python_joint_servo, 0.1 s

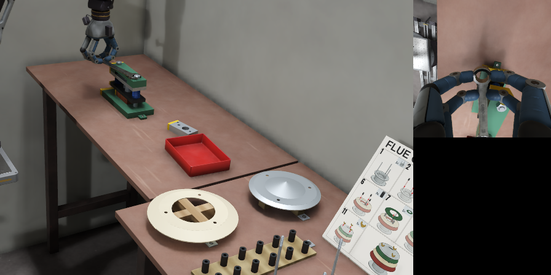R joints -26 25 100 -1 56 12, 792 234 978, 0 -1 -100, 97 24 0, 20, tips 18 -18 130, 18 19 130, -18 14 129, -18 -13 129. Torso joints 359. Camera 25 -1435 1650, 54 71 -45, 83 -55 10
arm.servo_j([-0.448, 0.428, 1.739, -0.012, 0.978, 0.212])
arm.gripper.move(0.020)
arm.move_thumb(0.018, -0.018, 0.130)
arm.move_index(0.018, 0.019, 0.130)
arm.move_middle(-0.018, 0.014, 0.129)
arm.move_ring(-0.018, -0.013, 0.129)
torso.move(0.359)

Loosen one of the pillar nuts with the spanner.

arm.servo_j([-0.446, 0.398, 1.788, -0.002, 0.955, 0.128])
arm.gripper.move(0.005)
arm.move_thumb(0.018, 0.001, 0.116)
arm.move_index(0.018, -0.011, 0.107)
arm.move_middle(-0.018, -0.012, 0.112)
arm.move_ring(-0.018, 0.012, 0.113)
